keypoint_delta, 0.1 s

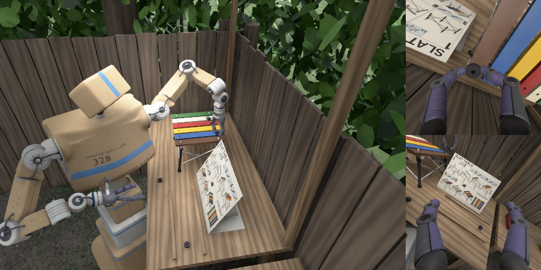R -280 859 731, 88 22 43, 48 -39 -79, 126, tips 0 -74 146, 0 74 147. L 95 874 1197, -2 100 -2, -62 0 78, 24, tips 0 20 146, 0 -20 146. Base. Camera 1151, 1 60 80, 100 -1 0

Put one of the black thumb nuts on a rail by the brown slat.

R500500500 L515503519512501493494501516t500489496i500515495 B500500500
